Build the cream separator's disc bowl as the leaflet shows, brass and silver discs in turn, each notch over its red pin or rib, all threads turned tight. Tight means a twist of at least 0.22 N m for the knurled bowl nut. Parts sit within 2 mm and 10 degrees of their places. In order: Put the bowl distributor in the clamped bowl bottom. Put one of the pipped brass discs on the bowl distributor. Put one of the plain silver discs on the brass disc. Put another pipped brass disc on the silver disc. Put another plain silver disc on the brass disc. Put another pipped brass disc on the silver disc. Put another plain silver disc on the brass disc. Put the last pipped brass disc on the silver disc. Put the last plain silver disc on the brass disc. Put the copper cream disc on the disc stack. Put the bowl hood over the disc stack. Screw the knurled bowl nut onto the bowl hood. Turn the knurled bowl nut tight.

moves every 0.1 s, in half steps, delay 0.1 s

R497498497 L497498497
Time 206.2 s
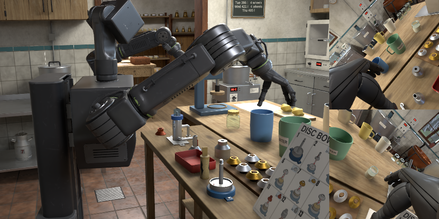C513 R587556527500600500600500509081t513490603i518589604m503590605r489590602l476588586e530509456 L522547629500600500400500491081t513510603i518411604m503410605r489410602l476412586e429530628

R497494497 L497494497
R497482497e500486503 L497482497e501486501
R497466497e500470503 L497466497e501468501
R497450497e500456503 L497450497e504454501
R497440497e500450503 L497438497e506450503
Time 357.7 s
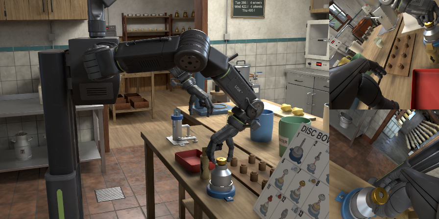C513 R544603524500600501402501482036t513515605i520563606m505564605r492535554l482533548e518511502 L534582599500600500408500540060t513497604i520424605m506425605r491466555l482468550e495534683

R497500497l501500501
Rl501500501
Rl500500501
Rl500500501
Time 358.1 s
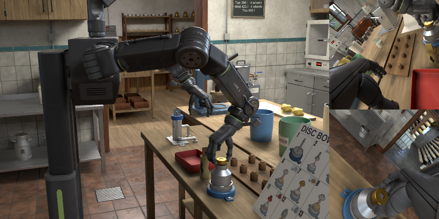C513 R543603524501600501406501465036t513515605i520563606m505564605r492534555l482533549e518510504 L534582599500600500408500540060t513497604i520424605m506425605r491466555l482468550e495534683

Rl500500501
R498498499500502500500t500505500i500494500m500496501
R498498499500510500500t500506500m500490501
R498498499500530500500i500493500m500490500e501506498
R500498500499568502500t500500499m500494500
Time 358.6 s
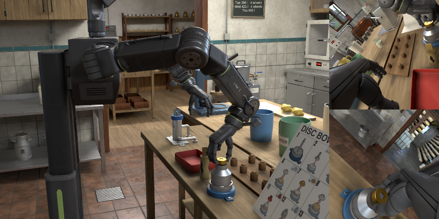C513 R544603524501600500405501468029t512517605i520559606m505558606r492534555l482533550e518510504 L534582599500600500408500540060t513497604i520424605m506425605r491466555l482468550e495534683

R501498498499600502500t501505499i499497499m500499499e482532447
R501498498501622503500t502510498i499495499m500497498r500500498l500500499e464552412
R501498498502630501500t502515497i499493498m500495497l501500498e449556394
R499498497500632500500m500494497r500500497e436554390
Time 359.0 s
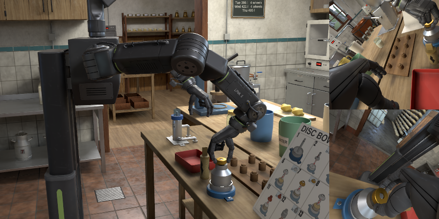C513 R544603524500600500403500523027t512518604i520558606m505558606r492534555l482533549e515514496 L534582599500600500408500540060t513497604i520424605m506425605r491466555l482468550e495534683

R499496497500632500500i499492498m500493498l501500498e426546393
R496496499500632500500t503513498r500500498l500500498e416542398 Le500502500
R497496497502634501500t504513497r500500498l500500498
R497496497503634499500r500500498l500500498
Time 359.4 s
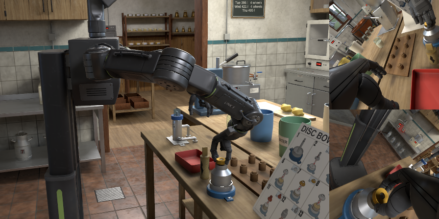C513 R544603524500600499446501584027t510518604i520558606m505557606r492533552l482533547e504522479 L534582599500600500408500540060t513497604i520424605m506425605r491466555l482468550e495535683

R497496497501634498500
R497496497501634498500t505513497r500500498l500501498e418502443
R496498499501628498500
R496498499503616497500
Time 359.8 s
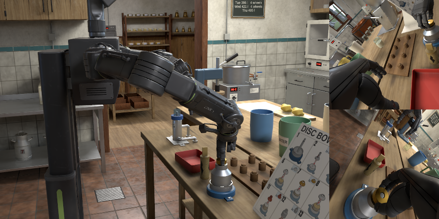C513 R544603523499600498520502598026t512520604i521559606m505559606r492533550l482533545e489523466 L534582599500600500408500540060t513497604i520424605m506425605r491466555l482468550e495535683

R493496502503602497500t504511498i498490498m499491497r500501498l500501499e461498478 Le501502498
R493496502503594497500 Le502492501
R495498503503596499500
R495496503501600498500
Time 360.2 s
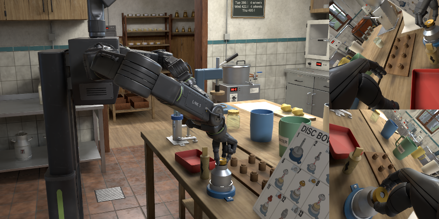C513 R544603523498600499572502569026t513520604i520560606m504559606r492534548l482534544e481523462 L534582599500600500408500540060t513497604i520424605m506425605r491466555l482468550e495534683

R497496503499610496500
R497496503499620496500
R499496504500628494500t501510498i499488497r500501499l500501499
R499496504499630496500e576524549
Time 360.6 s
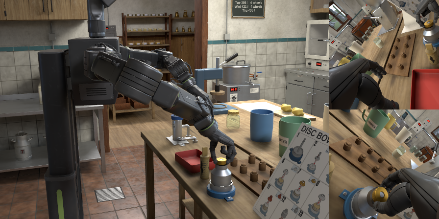C513 R544603523498600500599502512026t514520604i520560606m504558606r492534548l482535543e482527462 L534582599500600500408500540060t513497604i520424605m506425605r491466555l482468550e495533683

R499494504499598496500
R497494503497556497500
Rt501513497i498492498m501494498r499501500
R497496503
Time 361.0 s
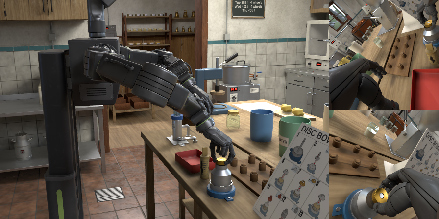C513 R544603523500600500592501461026t513518605i521558606m504557606r492535547l482536543e491530468 L534582599500600500408500540060t513497604i520424605m506425605r491466555l482468550e495534682

hold
hold
R497496503500490500500t501508499i499495499m500496499
R497496503500476500500t500501500i500499500m500499500
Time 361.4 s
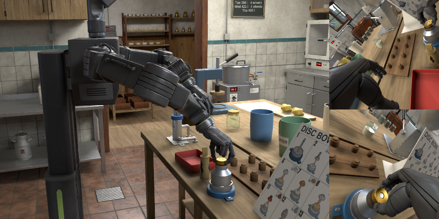C513 R544603523500600500592500460026t512519605i520558606m505557606r491536547l482536543e492530469 L534581599500600500408500540060t513497604i520424605m506425605r491466555l482468550e495534683

R497496503500442500500t500499500i500501500m500501500
R497496501500408500500t500499500i500501500m500502500
R496498501500382500500t500498500i500502500m500502500e437476460
R496498501502374501500t500497500i500502500m500502500
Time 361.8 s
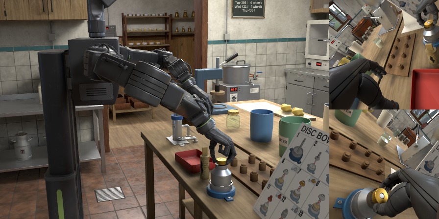C513 R544603523499600499600501495031t512517605i520560606m505560606r491536547l481536543e487529465 L534582599500600500408500540060t513497604i520424605m506425605r491466555l482468550e495534683

R496498501503380499500t500496499i500504499m500505499r500499502l500499502
R497496501503392499500t500498500r501498503l500499503
R500496500503402497500i500502499m500504499r500498505l500499503
R502496501503406497500t500501500r500499503l501498504e518492510
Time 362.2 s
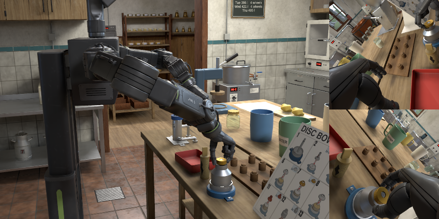C513 R543603523498600499580502559038t512514605i520564605m505565605r492534549l481535545e480525461 L534582599500600500408500540060t513497604i520424605m506425605r491466555l482468550e495534683

R504496501503408497500i500499500m500500499l501499503e520508511
R501496503503404499500m500499500r500500502l500500502
R498496506503392499500m500498500l500500501
R497494508504378499500l500500501
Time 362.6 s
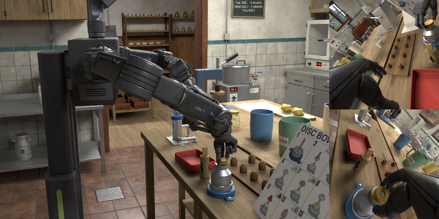C513 R544603523499600498539502592037t512515604i520565605m505565605r491534552l482534548e483525462 L534582599500600500408500540060t513497604i520424605m506425605r491466555l482468550e495534683

R497494508504370499500r500500502
R497494508504368501500l500500501e582512563
R496496505502368501500r500500502e587506574
R496498505502368501500e591488586
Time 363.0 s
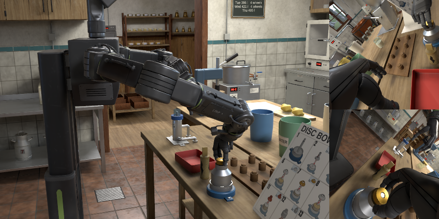C513 R544603523500600500467500594036t512515604i520564605m505564605r491534555l482533549e493529469 L534581599500600500408500540060t513497604i520424605m506425605r491466555l482468550e495534683

R496500505500366500500l501500501e595462600
R497498503498366499500e597428619 Le500504500
R498496499496368499500e589408636
R499492496496368499500e574410639
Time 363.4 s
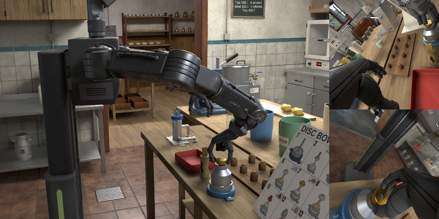C513 R544603524500600502410499544037t512514604i520564605m505564605r491534555l482533550e508524484 L534582599500600500408500540060t513497604i520424605m506425605r491466555l482468550e495534683

R497494495497368497500e550434614
R496494494497384497500
R496498494497422497500
hold
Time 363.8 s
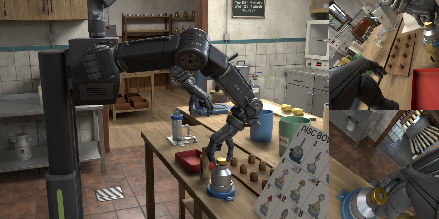C513 R544603524501600502403501475037t512514604i520564605m505564605r491534556l482533550e517511502 L534582599500600500408500540060t513497604i520424605m506425605r491466555l482468550e495534683

hold
hold
hold
hold
hold
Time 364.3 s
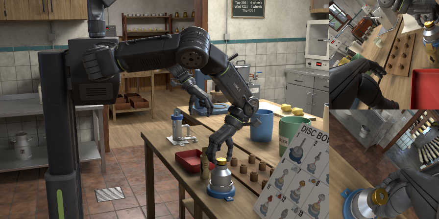C513 R544603524501600501406501465037t512514604i520564605m505564605r491534556l482533550e518510504 L534582599500600500408500540060t513497604i520424605m506425605r491466555l482468550e495534683

R496498501500508500500t500505500i500496500m500496500
R498498499499522502500t500510500i500490500m500491500
R500496500499556502500t500503500i500499500m500499500e499514489
R501498498499592502500t501507499i500499500m500499500r500500498l500500499e486524459
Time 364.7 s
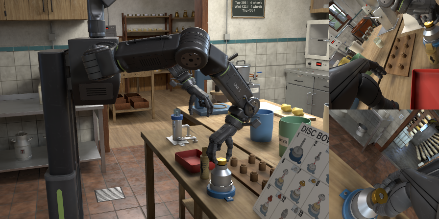C513 R544603524501600500404501472028t512518605i520559605m505558605r491534556l482533550e518510503 L534582599500600500408500540060t513497604i520424605m506425605r491466555l482468550e495534683

R501498498499616502500t502511497i499498499m500499499l500500498e469542424
R499498497500628500500i499496499r500500497e454558398
R497498497502632501500t503512497i499492498m500494498l501500498e438556389
R495498496502634501500i499493499r500500498l501500498e429550390
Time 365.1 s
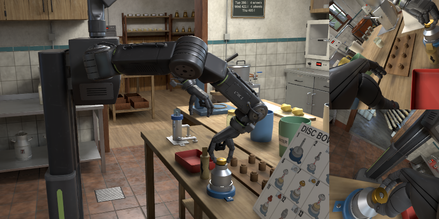C513 R544603524500600499407501536028t511519604i520560605m505560605r491534553l482533548e514516493 L534582599500600500408500540060t513497604i520424605m506425605r491466555l482468550e495534683

R494496498502634501500r500500498e419544397 Le501502498
R496496499500634500500t504512498m500495499r500500498l500500498e412536405
R496496499500634500500r500500498l500500498
R496496499501634498500
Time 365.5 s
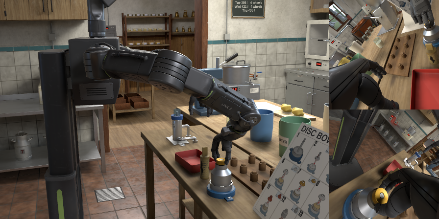C513 R544603524500600499458501591028t510519604i520559605m505559605r492533551l482533546e501523476 L534582599500600500408500540060t513497604i520424605m506425605r491466555l482468550e495534683

R496498499503634499500t505512498r500500498l500500498
R496498499501630498500
R496498501503620499500e444488466
R493498502503606497500i499492498r500501499l500501499e458498473
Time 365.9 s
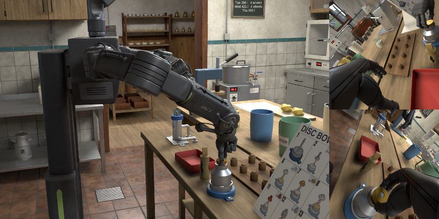C513 R544603523499600497532503595027t512520604i520561606m505560605r492533549l482533544e487523465 L534582599500600500408500540060t513497604i520424605m506425605r491466555l482468550e495534683

R492498504503596497500
R494498504503596497500
R496496505503598497500
R497496503501608496500t503510498m500493498r500501499l500501499
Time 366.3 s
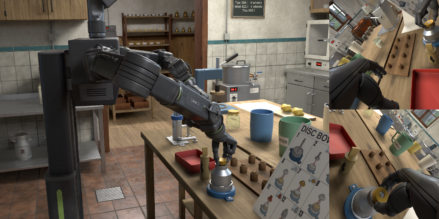C513 R544603523498600499579502562027t512520604i520561605m505560605r492534548l482534543e481523461 L534582599500600500408500540060t513497604i520424605m506425605r491466555l482468550e495534683

R499496504499618496500
R499496504499626496500
R499496504499632496500
R499496504499610496500r499501499
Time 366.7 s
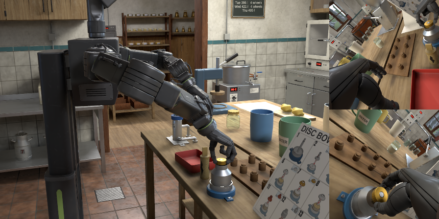C513 R544603523498600500600502499027t513520605i520561605m505559605r492535547l482535542e483527463 L534581599500600500408500540060t513497604i520424605m506425605r491466555l482468550e495534683

R499496504499570496500
hold
R499496504t502512497m500496499
hold
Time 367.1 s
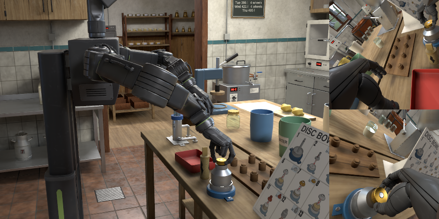C513 R544603523499600501592501460027t513519605i520560605m505558605r491536547l481535542e491531468 L534582599500600500408500540060t513497604i520424605m506425605r491466555l482468550e495534683

hold
R499496504498490499500t502509498i499495499m500497499
R499496504498476499500t501503500i500498500m500499500
R499496502500440500500t500499500i500501500m500501500e466482476
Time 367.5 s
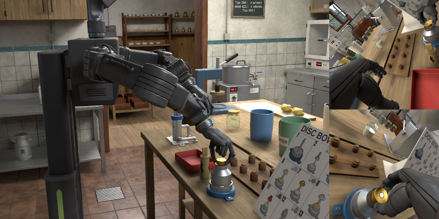C513 R544603523500600500593500462028t512519604i520560605m505559605r491536547l481535542e492531468 L534582599500600500408500540060t513497604i520424605m506425605r491466555l482468550e495534683

R499496502500406500500t500499500i500502500
R497498501500382500500t500499500i500503500m500502500
R496500501502374501500t500498500i500503500m500503500
R496498499503380499500m500503500
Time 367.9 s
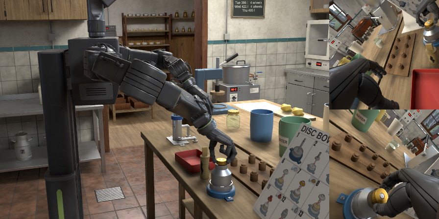C513 R544603524498600499599502514032t512517605i520562605m505561605r491536547l481535542e484528463 L534581599500600500408500540060t513497604i520424605m506425605r491466555l482468550e495534683

R498496499503392497500t500498500e490472492
R500496500503402497500
R502496501503408497500i500499500e516492510
R502496501503410499500
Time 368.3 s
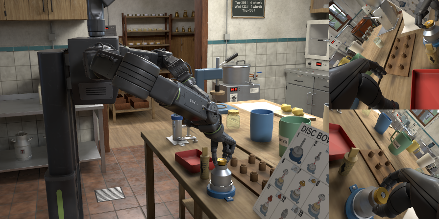C513 R543603523499600499572502570036t512515605i520564605m505564605r491536547l481535542e481524461 L534581599500600500408500540060t513497604i520424605m506425605r491466555l482468550e495534683

R501496503503404499500r500499502l500499502
R498494506503390499500
R498494506504378499500
R496494507504370499500r500500501
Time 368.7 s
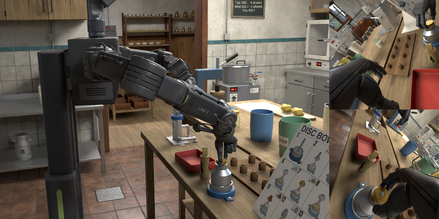C513 R544603523500600498523502597036t512515605i520564605m505564605r491535548l481535544e485525463 L534582599500600500408500540060t513497604i520424605m506425605r491466555l482468550e495534683

R496496505504368501500e584518564
R496496505502368501500
R498496506502368501500r500500501l501500501e591492586
R498498506500366500500r500499504l501499503e590464596
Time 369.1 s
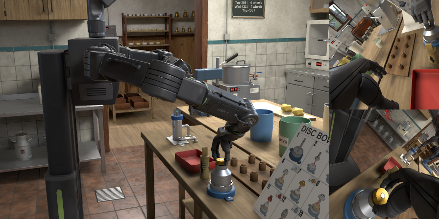C513 R544603523500600500449500586036t512515605i520563605m505564605r491535549l481534544e497529472 L534582599500600500408500540060t513497604i520424605m506425605r491466555l482468550e495534683

R496498505500366500500i500501500l500500503e596426621 Le500500500
R498496499498368499500r500499504l501499504e588404635
R499492496496368499500l501499502e570406636
R498494493495368496500r500500502l501499502e548430613
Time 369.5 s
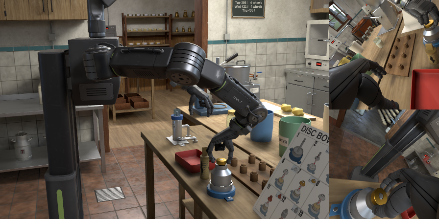C513 R544603525500600502404499527037t513514605i520564605m505564605r491534553l482534548e512520489 L534582599500600500408500540060t513497604i520424605m506425605r491466555l482468550e495534683

R496496494495384496500
R496498494497422497500l500500501
Rr500500501
hold
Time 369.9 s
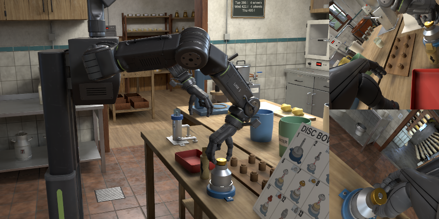C513 R543603524501600501405501468037t513514605i520564605m505564605r491534555l482533549e518510503 L534582599500600500408500540060t513497604i520424605m506425605r491466555l482468550e495534683

hold
hold
hold
hold
R497498501500508500500t500505500i500496500m500496500
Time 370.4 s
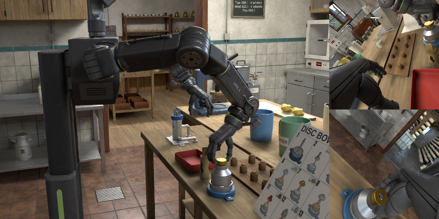C513 R543603524501600500406501465037t513514605i520564605m505564605r491534556l482533550e518510504 L534582599500600500408500540060t513497604i520424605m506425605r491466555l482468550e495534683

R498498499500522500500t500511500i500490500m500490500
R500498500499556502500t500504500i500499500m500499500e498512489
R501498498499592502500t501507498i499499499m500499499r500500498l500500499e489526463
R500498500499616502500t502512497i499498499m500499498l501500498e470546425
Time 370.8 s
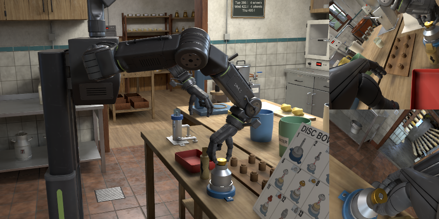C513 R544602524501600500401501483030t511517605i520560606m505559606r491534556l482533550e518511503 L534582599500600500408500540060t513497604i520424605m506425605r491466555l482468550e495534683

R499498497502628501500t503511497i499496499m500497498r500500497e456560399
R497498495502632501500t502511498i499493499m500495499l501500498e438554389
R496498494502634501500t504511498r500500498l501500498e428548389
R495498496500634500500r500500498e417544396 Le501502498
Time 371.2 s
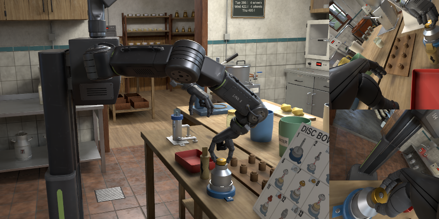C513 R544603524500600500415500553026t510520604i520560605m505558604r491534553l482533547e511518489 L534582599500600500408500540060t513497604i520424605m506425605r491466555l482468550e495534683

R494498498500634500500t506511498r500500498l500500498e409540402
R495498496500634500500r500500498l500500498
R495496496503634499500r500500498
R494498498503634499500
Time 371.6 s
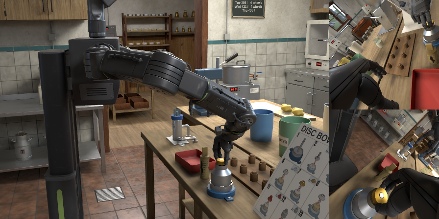C513 R544603524500600498476502597026t510520604i519560605m505558605r492533550l482533545e497524472 L534582599500600500408500540060t513497604i520424605m506425605r491466555l482468550e495534683

R494498498501632498500t506510498i500493499m500496499r500501498l500501499
R494498500503620499500
R493498502503606497500e458496475 Le501502498
R492498504505596497500
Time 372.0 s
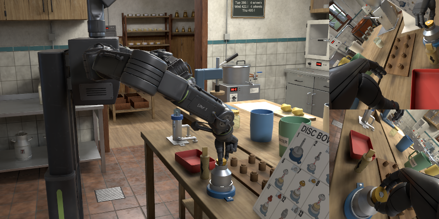C513 R544603523499600498547502588026t512521604i520561605m505559605r492534548l482534544e485522463 L534582599500600500408500540060t513497604i520424605m506425605r491466555l482468550e495534683

R494498504503596499500t504508498i499491498m500494498r500501499l500501499
R494498504501598498500
R496498505501608496500
R496496505499618496500
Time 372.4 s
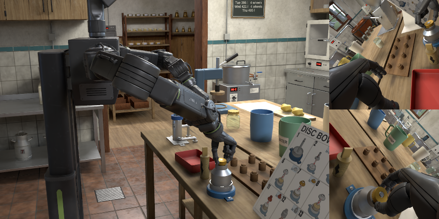C513 R544603523498600499587503550026t512521604i520561605m505559604r492535548l482535543e480524461 L534582599500600500408500540060t513497604i520424605m506425605r491466555l482468550e495534683

R498496506500626494500
R499496504499632496500
R498496506499610496500e572520550
R498496506499570496500
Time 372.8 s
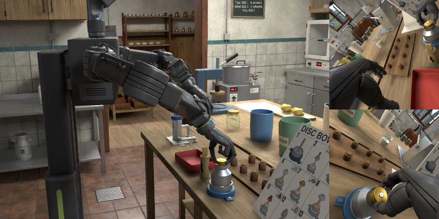C513 R544603523498600500598502480026t512520604i520560605m505558604r492535548l482535543e486529464 L534581599500600500408500540060t513497604i520424605m506425605r491466555l482468550e495534683

hold
hold
Rt504511498i499494499m500497499r500501499
hold
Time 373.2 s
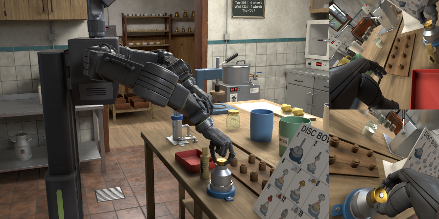C513 R544603523500600500592500460026t512520604i520559605m505557604r492535548l482535543e492530468 L534582599500600500408500540060t513497604i520424605m506425605r491466555l482468550e495534683

R501496504498498499500t503508498i499495499
R501496504498490499500t501503500i500498500m500499500r500499500
R501496504500476500500t500499500i500501500m500501500
R499496504500442500500t500499500
R499498504500410500500t500499500i500502500m500502500
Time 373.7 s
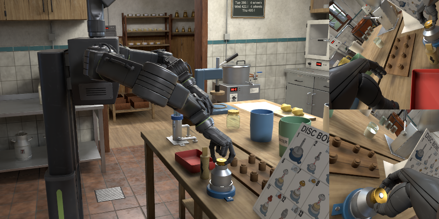C513 R544603523500600500593500464028t512518604i520560605m505558605r492535547l482535543e491530468 L534582599500600500408500540060t513497604i520424605m506425605r491466555l482468550e495534683

R497498501500386500500t500498500i500503500m500502500
R496498501501378498500i500502500m500502500
R496496499503384499500e465472478
R498496499503392499500
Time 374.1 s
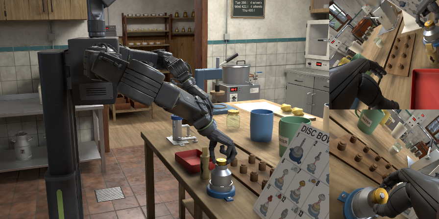C513 R544603524498600499598502521033t512516604i520563605m505561605r492535547l482535543e482527462 L534582599500600500408500540060t513497604i520424605m506425605r491466555l482468550e495534683

R502494501503400499500
R502494501503406497500m500498499e514490509
R502494501503410497500e514510509
R499496502503402499500
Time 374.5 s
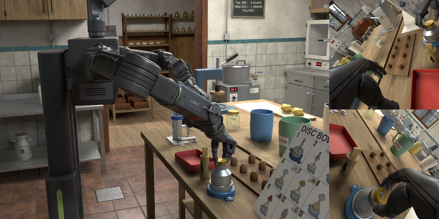C513 R544603523498600499568502573035t512516604i520563605m505562605r492535547l482535543e481523461 L534582599500600500408500540060t513497604i520424605m506425605r491466555l482468550e495534683

R498496506503390499500
R496496507504378499500
R496496507504374499500i500498499
R496496507504398499500
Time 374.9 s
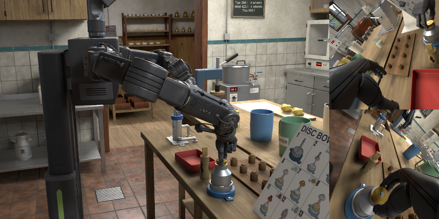C513 R544603523500600498515502599035t512516604i520564605m504562604r492535547l482535543e487527465 L534582599500600500408500540060t513497604i520424605m506425605r491466555l482468550e495534683

R496496505504438501500i500499500m501498500
hold
R497498501500492500500m500501501r500500502l500499502
Rr500499503l500499503
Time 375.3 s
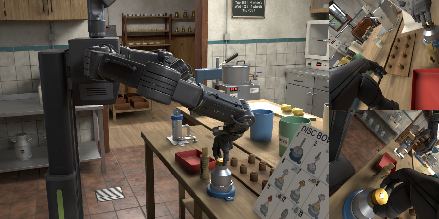C513 R544603523500600500471499596034t512516604i520563605m505561604r492535547l482535543e494529470 L534582599500600500408500540060t513497604i520424605m506425605r491466555l482468550e495534683

hold
Rt501503500i500497500m500498500r500499507l501499506
Rt501505500i500495500m501496500
hold
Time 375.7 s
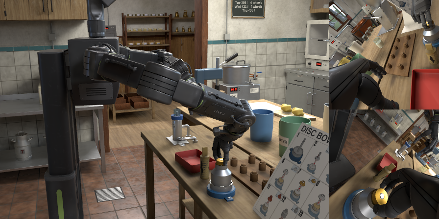C513 R544603523500600500470500595034t512516604i520562605m505562605r492534551l482534546e494529470 L534582599500600500408500540060t513497604i520424605m506425605r491466555l482468550e495534683

Rt501500500i500495500m500496500
Rt501508498i499497499m500497499
Rt502522494i498490498m499491497r500500498l500500498
Rt503534487i498485495m499486494
Rt503534486i498484495m499485494r500500497
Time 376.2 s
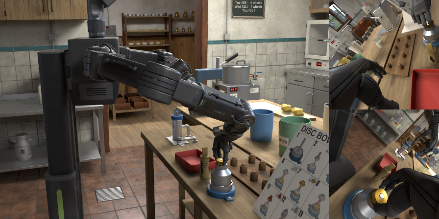C513 R544603524500600500470500595028t513519604i520559605m505559605r492533555l482533550e494529470 L534582599500600500408500540060t513497604i520424605m506425605r491466555l482468550e495534683

R497498501500508500500t503534486i498482494m500483493l501500498
R497498501498542499500r500500498e479490482
R497500501498580499500r500500498l501500498
R497500501498608499500r500500498l500500498
